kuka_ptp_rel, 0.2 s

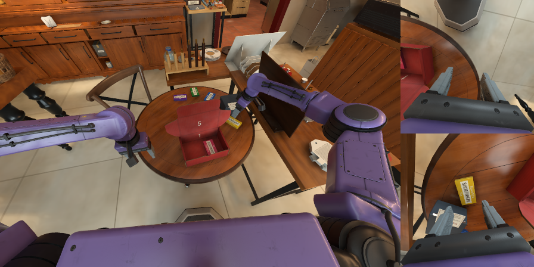R joints 97 39 68 69 -53 -76 2, 645 -257 106, 15 15 -98, -70 71 0, 66. L joints 136 58 45 134 -51 -86 98, 370 204 172, 0 0 -100, -15 99 0, 66. Torso joints 718. Base. Head -4 55. Camera 123 -6 657, 57 -4 -82, -7 -100 0

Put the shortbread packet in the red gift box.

R: PTP_REL {A1 -0.16, A2 -0.08, A3 0.06, A4 -0.33, A5 0.12, A6 -0.01, A7 -0.25}
L: PTP_REL {A1 -0.14, A2 -0.32, A3 0.10, A4 -0.19, A5 0.08, A6 0.10, A7 0.01}
